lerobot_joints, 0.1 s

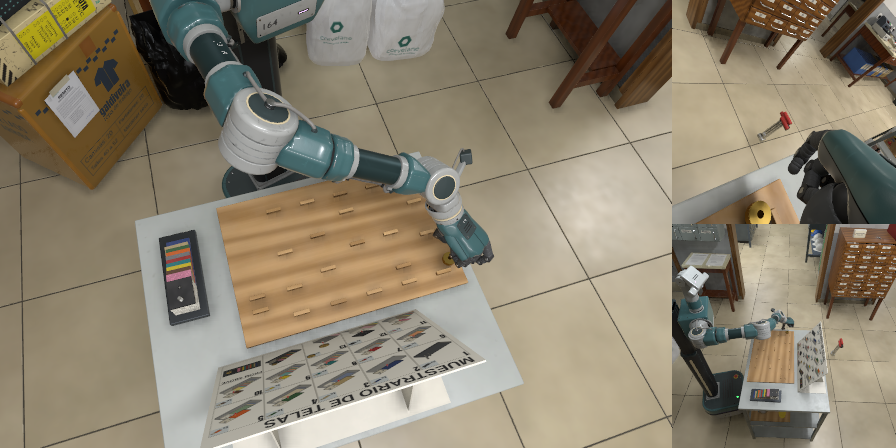R joints 93 6 -119 73 -117 41 -114, 645 113 69, 1 -1 -100, 93 37 1, 35, tips 16 13 111, 15 82 112, 6 43 74, -10 40 66, -22 39 60. Torso joints 676. Base. Camera 799 -317 946, -35 25 -90, 53 85 3
{"j1.pos": 93.0, "j2.pos": 6.4, "j3.pos": -119.2, "j4.pos": 73.3, "j5.pos": -117.0, "j6.pos": 41.2, "j7.pos": -113.6, "grip.pos": 36, "thumb_x.pos": 15.6, "thumb_y.pos": 12.7, "thumb_z.pos": 111.1, "index_x.pos": 15.5, "index_y.pos": 81.7, "index_z.pos": 111.8, "middle_x.pos": 6.5, "middle_y.pos": 43.5, "middle_z.pos": 74.3, "ring_x.pos": -9.7, "ring_y.pos": 40.2, "ring_z.pos": 65.8, "little_x.pos": -21.5, "little_y.pos": 39.0, "little_z.pos": 59.6, "t1.pos": 676.2, "forward.pos": 0.0, "left.pos": 0.0, "turn_left.pos": 0.0}

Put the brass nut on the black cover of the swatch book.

{"j1.pos": 91.9, "j2.pos": 6.6, "j3.pos": -118.4, "j4.pos": 72.6, "j5.pos": -117.2, "j6.pos": 41.1, "j7.pos": -115.2, "grip.pos": 37, "thumb_x.pos": 15.5, "thumb_y.pos": 12.6, "thumb_z.pos": 111.1, "index_x.pos": 15.5, "index_y.pos": 81.6, "index_z.pos": 111.9, "middle_x.pos": 6.5, "middle_y.pos": 43.5, "middle_z.pos": 74.4, "ring_x.pos": -9.7, "ring_y.pos": 40.4, "ring_z.pos": 65.8, "little_x.pos": -21.2, "little_y.pos": 39.3, "little_z.pos": 59.1, "t1.pos": 674.6, "forward.pos": 0.0, "left.pos": 0.1, "turn_left.pos": 0.0}
